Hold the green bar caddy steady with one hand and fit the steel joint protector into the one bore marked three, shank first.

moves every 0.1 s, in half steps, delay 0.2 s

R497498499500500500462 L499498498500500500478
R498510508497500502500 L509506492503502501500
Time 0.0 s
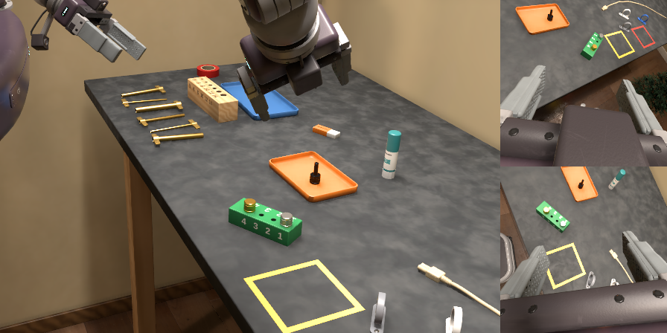C527 R516569433521571567590459515094e464471398 L451585519578552466475475406094e406486544

R500528522491500504500 L522516480507506503500
R503550537484500509500 L541530464511508505500
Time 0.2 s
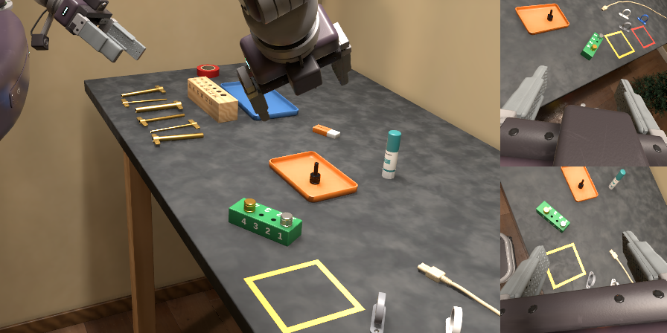C527 R516569433521572566590459516064e465471399 L452586519578553466475476406072e408487544

R503572551478502510500 L561544451513512505500
R506586561475502513500 L572556443516516506500
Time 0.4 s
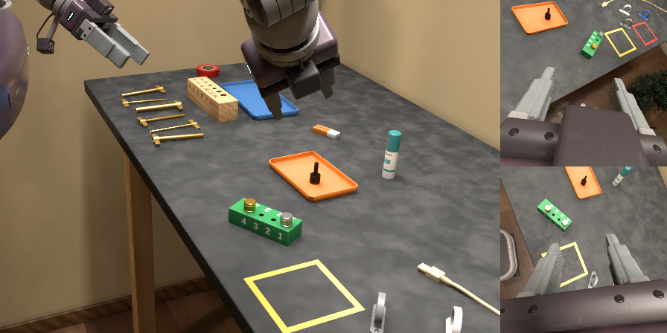C527 R517575437518576562591463518056e467473402 L456589515576555465472479406072e415489541

R504592565470502513500 L576560441517518508500
R503596564469502514500 L575564439517518508500
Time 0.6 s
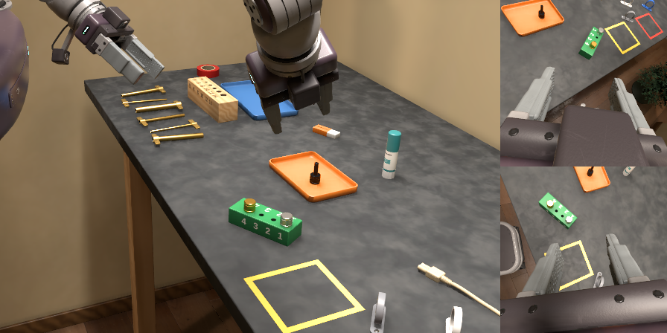C527 R517584444515583554593470521056e472478409 L465595509572559464467484407072e427493536

R501596562470502513500 L572568439519518506500
R501598558469502512500 L570572442519518506500
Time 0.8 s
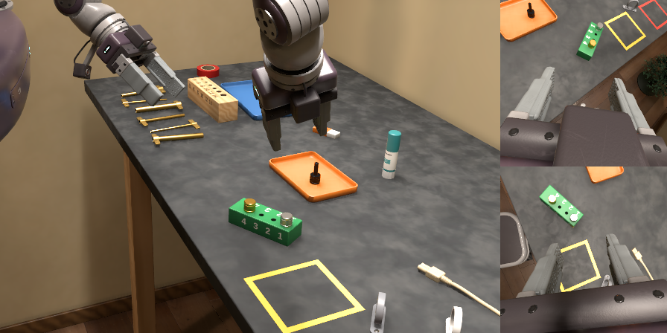C527 R518595451510589544595478524056e476484417 L474603502568563462461488409072e438497527

R500602553469502512500 L568576444517518508500
R501596543472502512500 L561574451516516506500
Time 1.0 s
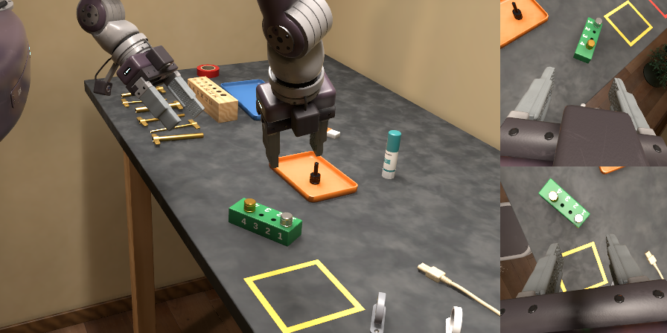C527 R518606457505594533596486526056e480493426 L482611496564567462455493411072e446503519

R500586532475502510500 L549568459513516505500
R498566518480502506500 L534554472509512503500
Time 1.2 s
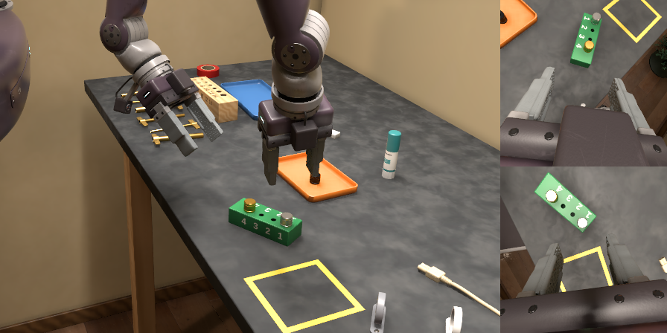C527 R518617462500597523596494527056e483503434 L489619490559571462449497414072e452509512

R497546507487502502500 L519540482507508503500
R497526502493500500500 L509522489
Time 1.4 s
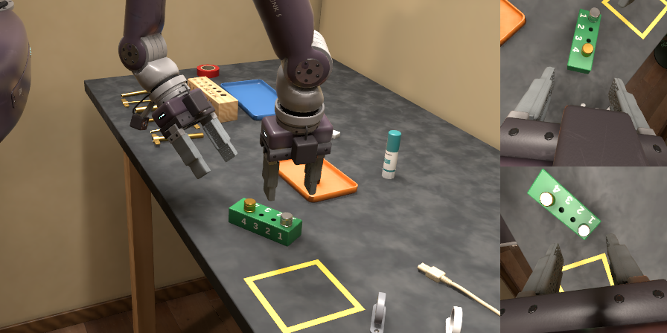C527 R518625465497599515596499526056e484511438 L494626487556573462445499417072e456514508

R497510499 L502508496503502501500
hold
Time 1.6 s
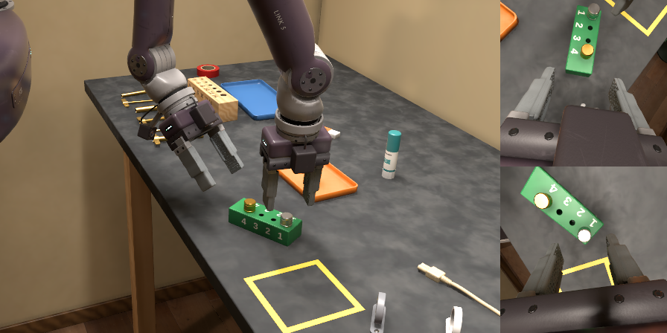C527 R518628465497599512597500526056e484514440 L495629486555574462443500418072e457517507

hold
hold
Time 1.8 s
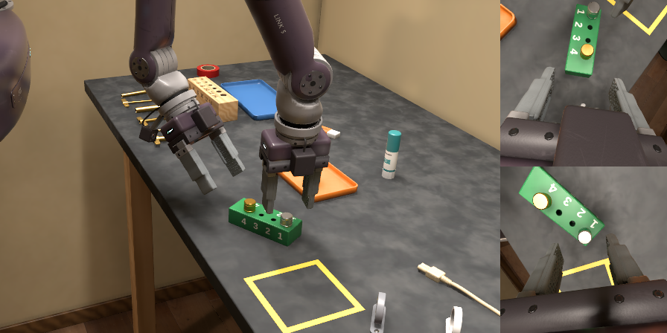C527 R518629465497599512596500526056e484514440 L495629486555574462443500418072e457517507

hold
hold
R497496499 L496496498
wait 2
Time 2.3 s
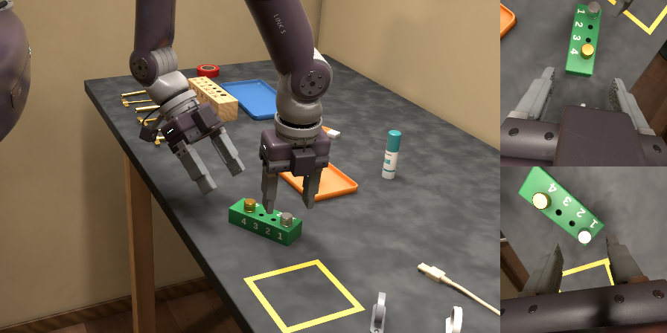C527 R518628465497599512596500526056e484514440 L495629486555575462443500418072e457517507

hold
R499500498 L508506497
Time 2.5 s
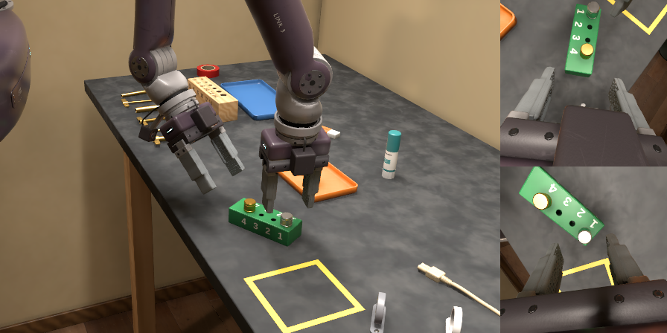C527 R518628465497599512596500526056e484514440 L495629486555575462443500418072e457516507

R501504497500502500500 L517514493
R501506497 L523526491
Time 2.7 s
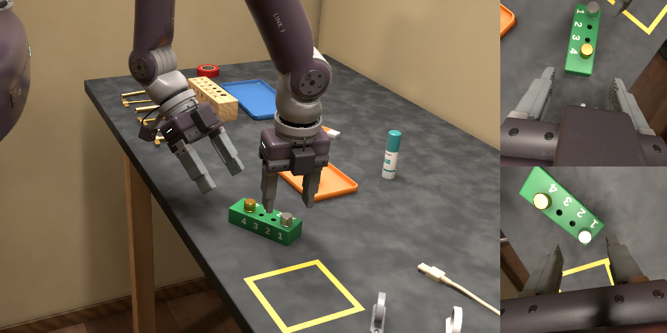C527 R518628465497599512596500526056e484514440 L496629486555574462443500418072e457517507

R501508497 L526534489500502500500
R501508497 L523538487
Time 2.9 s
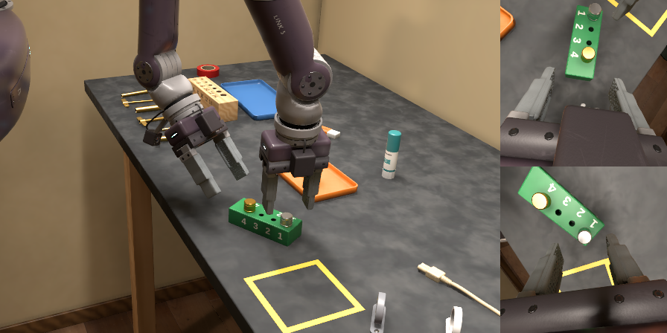C527 R518629465497599512597500526056e484515440 L498632485555574462443500418072e459520506

R501508497 L520538486
R498506497 L515528490
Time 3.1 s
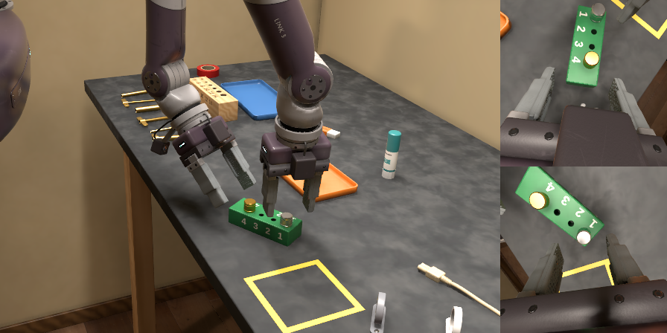C527 R519630465497599512597500526056e485516440 L501637483554575461442500419072e460525505

L509516492
R496500498 L504506495
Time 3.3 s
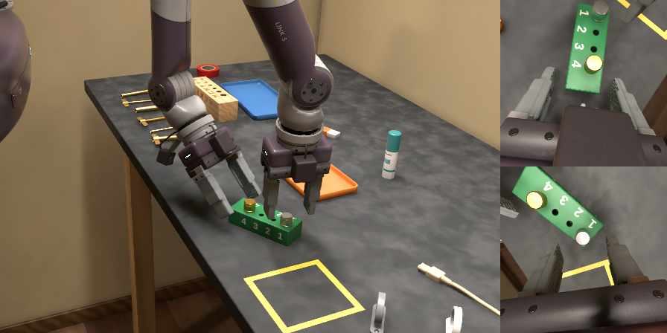C527 R519631464497599512597500526056e485517439 L503640482554575461442500419072e461528504

hold
hold
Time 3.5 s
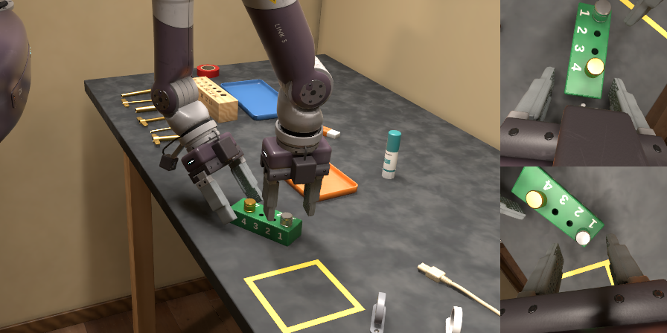C527 R519631464497599512597500526056e485517439 L504641481554574461442500418072e462529503

hold
R498504501 L499498498500500500460
R498510501 L499498498500500500460
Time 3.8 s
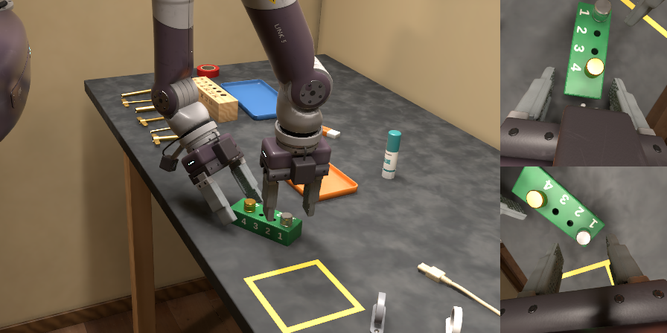C527 R519632464497599512597500526056e485517439 L504641481554574461442500418072e462529503

R498518501 L497498499500500500460
R498520501 L497498499502500499490
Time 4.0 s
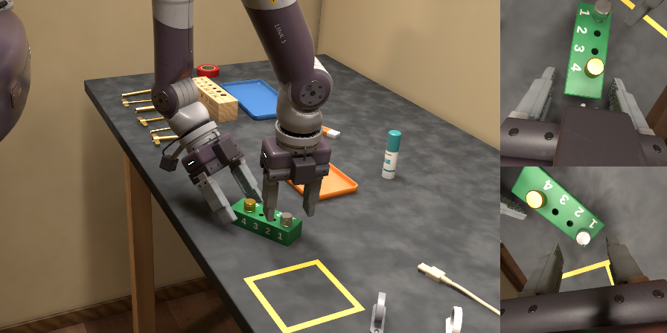C527 R519632464497599512597500526056e485518440 L504641481554574461442500418045e462529503

R497518499 L497498499500500500490
R500510500 L497498499500500500490
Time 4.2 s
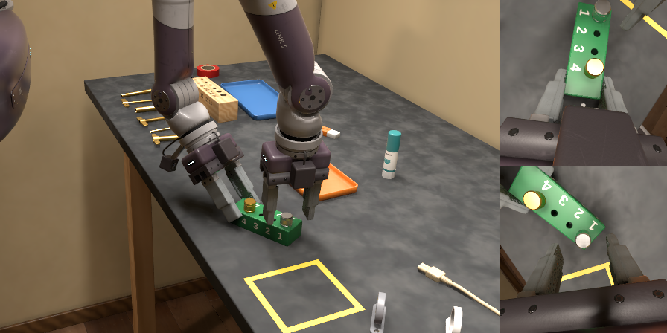C527 R519635465497599512597500526056e485521440 L504641481554574461442500418044e462529503

R500504500
R497500499
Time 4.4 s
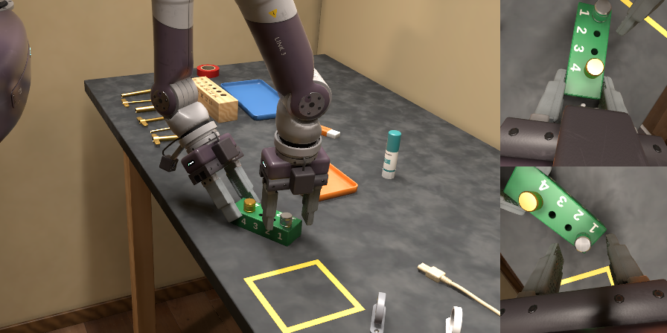C527 R519637465497599512597500526056e485522440 L504641481554574461442500418044e462529503

hold
hold
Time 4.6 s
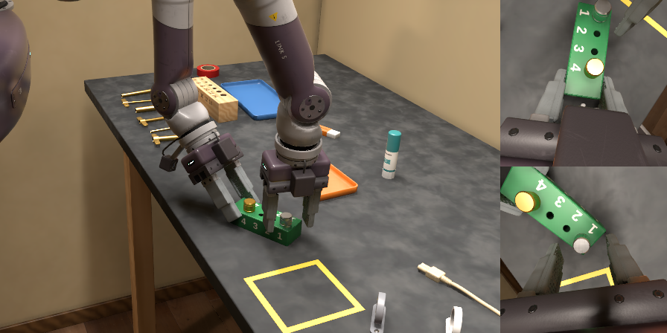C527 R519637465497599512597500526056e485522440 L504641481554574461442500418044e462529503

hold
hold
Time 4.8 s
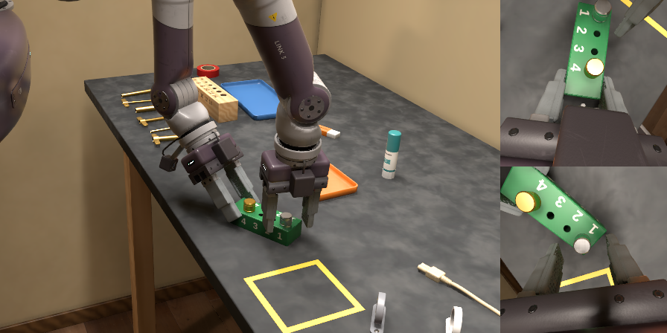C527 R519637465497599512597500526056e485522440 L504641481554574461442500418044e462529503

R499498498500500500460
R499498498500500500460
R497498499500500500460
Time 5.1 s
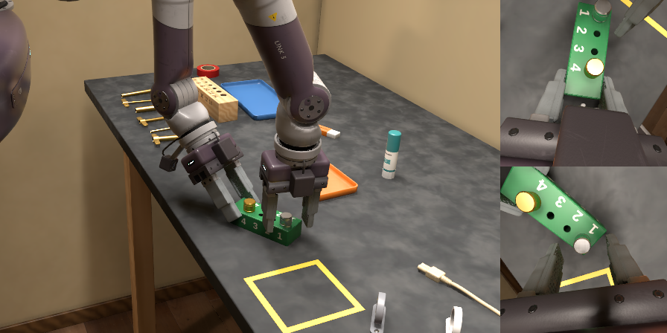C527 R519637465497599512597500526042e485522440 L504641481554574461442500418044e462529503

hold
hold
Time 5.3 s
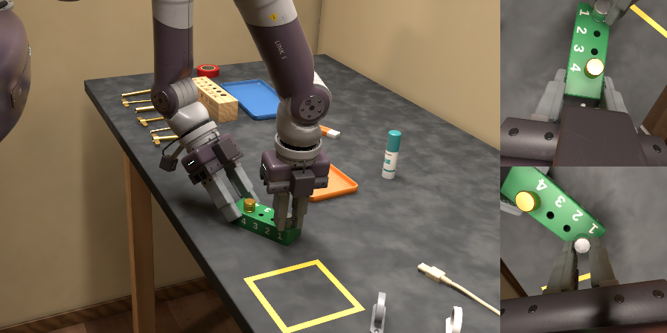C527 R519637465497599512597500526019e485522440 L504641481555574461442500418044e462529503

hold
R497494499
R497490499
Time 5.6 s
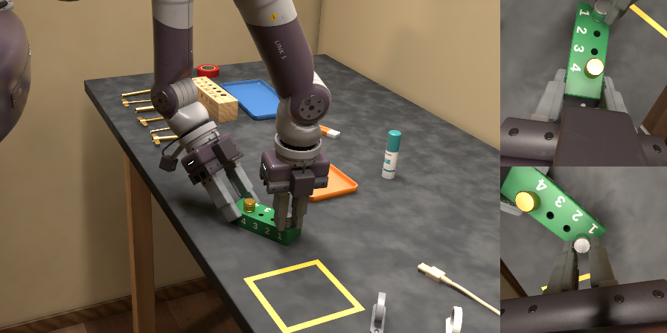C527 R519637465497599512597500526019e485522440 L504641481555574461442500418044e462529503

R497480499
R497470499
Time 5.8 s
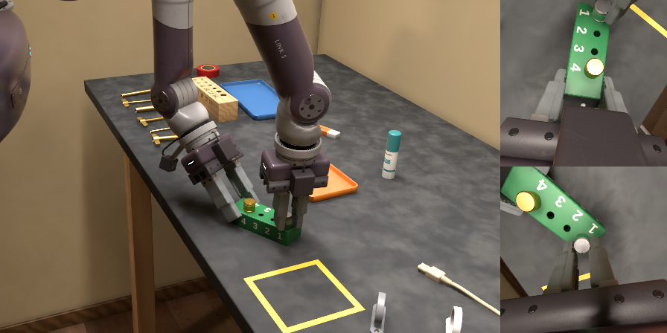C527 R519636465497599512597500526019e485521440 L504641481555574461442500418044e462529503

R497466499
R497468499
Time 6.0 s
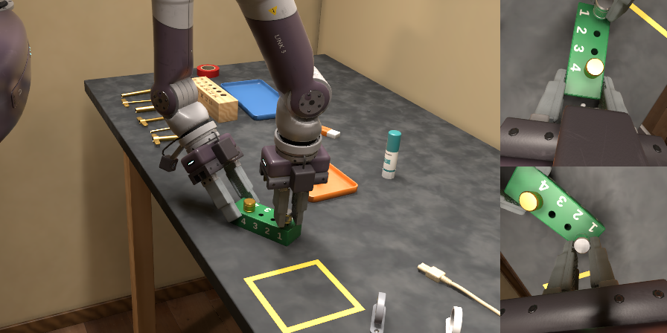C527 R519633465497599512597500526019e485519440 L504641481555574461442500418044e462529503

R492474503
R484484511
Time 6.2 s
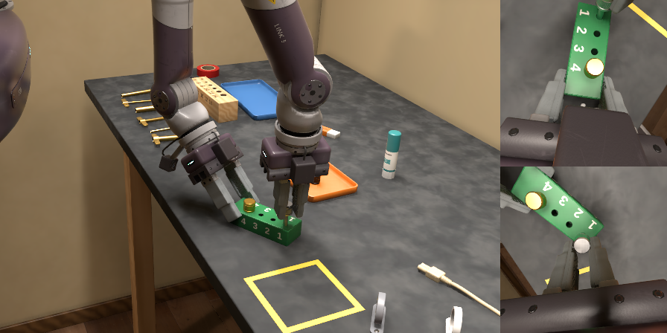C527 R519630465497599512597500526019e484516440 L504641481555574461442500418044e462529503

R470492520
R459496528
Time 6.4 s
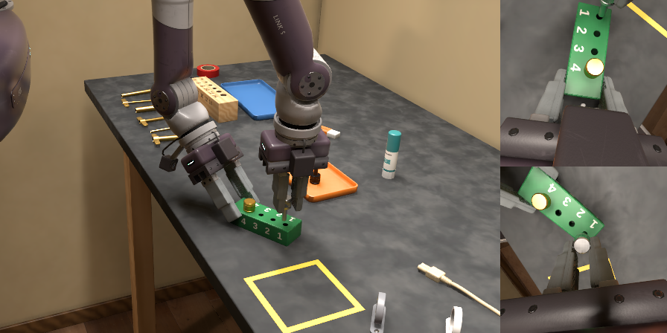C527 R517628466497599512597500526019e483514440 L504641481555574461442500418044e462529503

R460498527
R469502519
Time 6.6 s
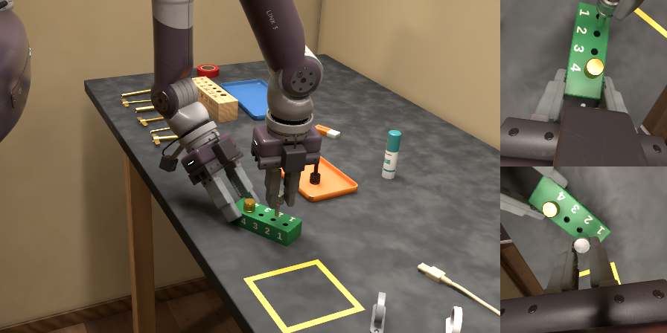C527 R513628469497599512597500526019e481512443 L504641481555574461442500418044e462529503

R482504510
R492506503 L499498498
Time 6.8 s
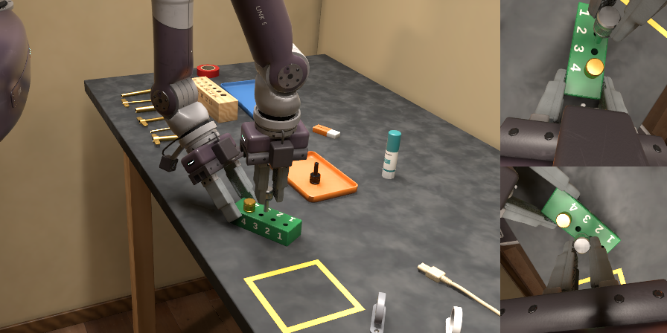C527 R510628471497599511597500526019e480512445 L504641481555574461442500418044e462529503

R497506499
hold
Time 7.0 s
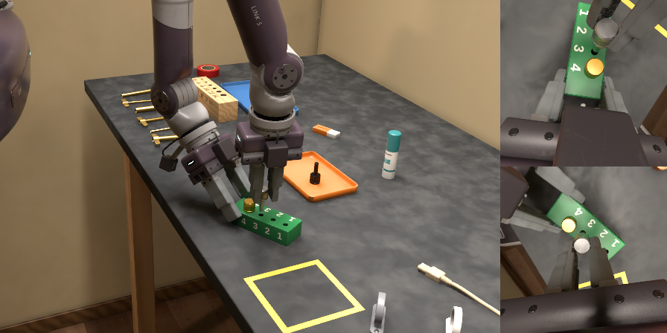C527 R509629472497599512597500525019e480513446 L504641481555574461442500418044e462529503

hold
hold
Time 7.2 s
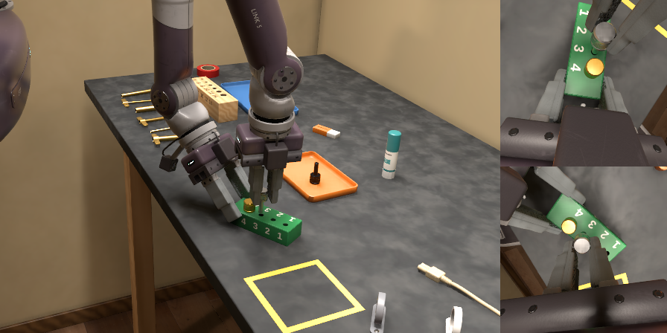C527 R509630472497599512597500526019e480513446 L504641481555574461442500418044e462529503

hold
R499500498
R499504498
R498504497
R499502498
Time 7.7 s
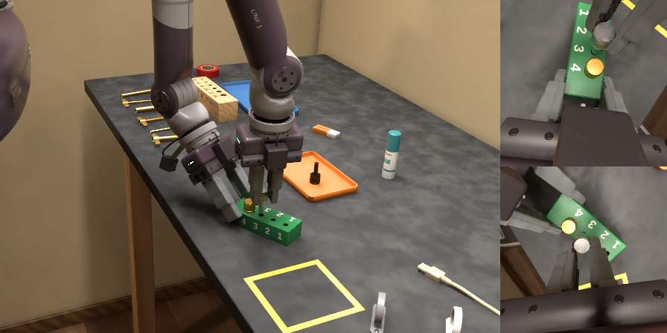C527 R509630472497599512597500526019e480514446 L504641481555574461442500418044e462529503

R499502498
hold
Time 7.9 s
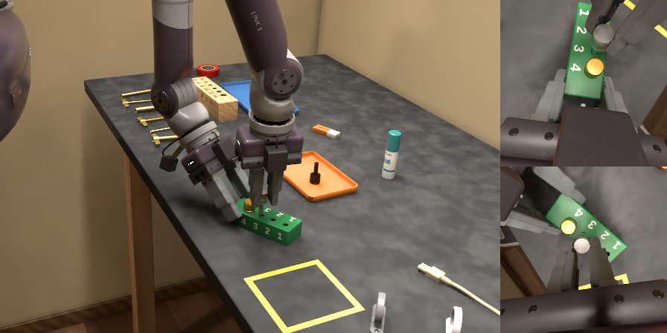C527 R509631472497599512597500526019e480514446 L504641481555574461442500418044e462529503

R497502499
R497502499
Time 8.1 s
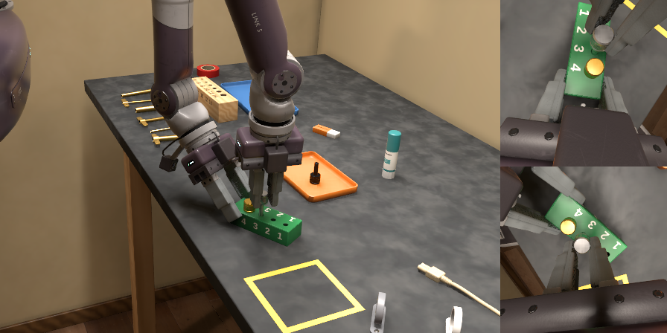C527 R509631472497599512597500526019e480514446 L504641481555574461442500418044e462529503

R497504499
R497506499
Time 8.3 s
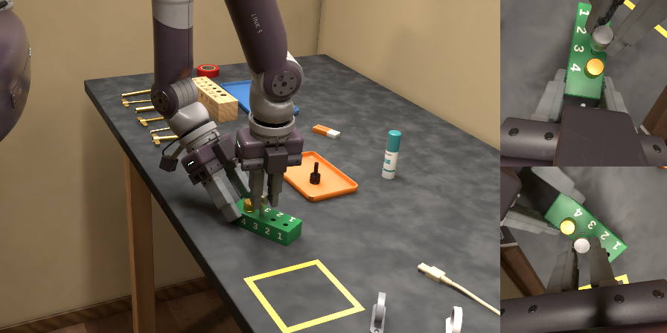C527 R509632472497599512597500525019e480515446 L504641481555574461442500418044e462529503

R497506499
R497508499
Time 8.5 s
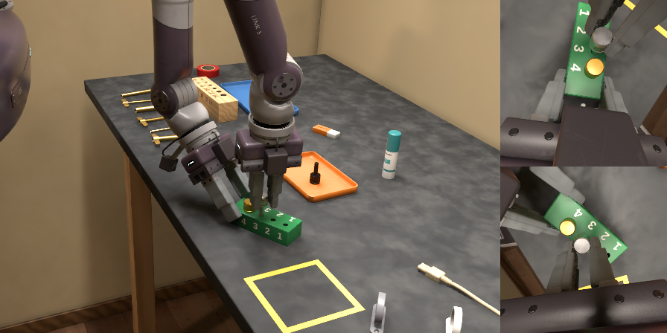C527 R509632472497599512597500525019e481515446 L504641481554574461442500418044e462529503

R499510498
R499510498
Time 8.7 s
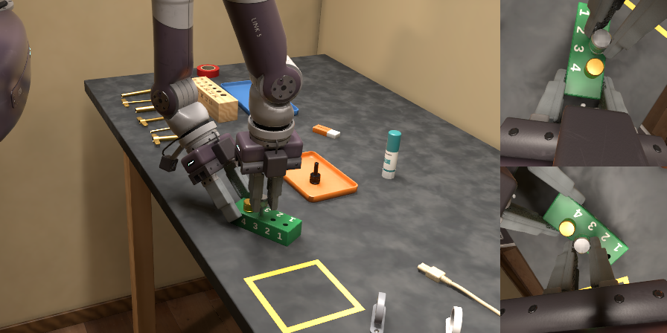C527 R509633472497599511597500526019e481516446 L504641481554574461442500418044e462529503

R497508499
R497508499
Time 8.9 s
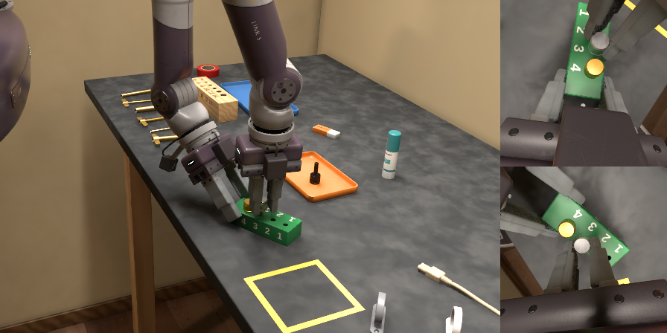C527 R509635472497599512597500526019e481518446 L504641481554574461442500418044e462529503

R497508499
R497506499
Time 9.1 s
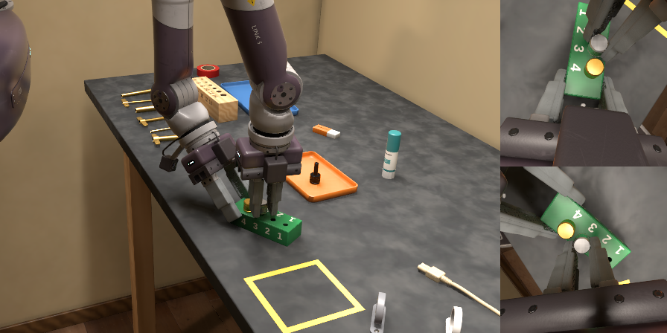C527 R509636472497599512597500526019e481518446 L504641481554574461442500418044e462529503

R497504499
hold
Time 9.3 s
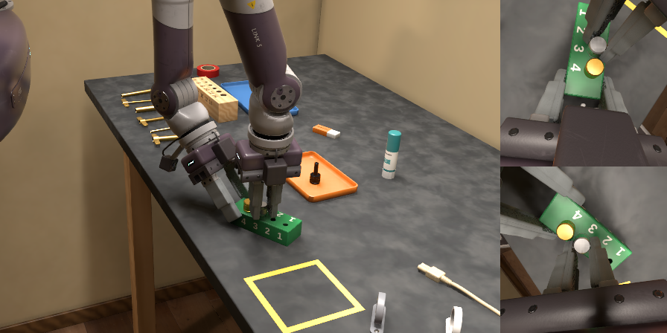C527 R509637472497599512597500526019e481519446 L504641481554574461442500418044e462529503

hold
R499498498
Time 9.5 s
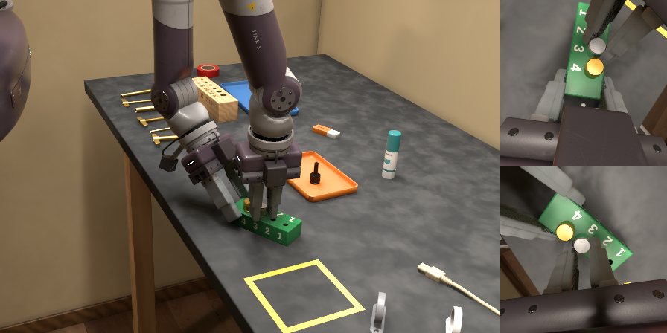C527 R509637472497599512597500526019e481519446 L504641481554574461442500418044e462530503

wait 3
R497498499500500500513
hold
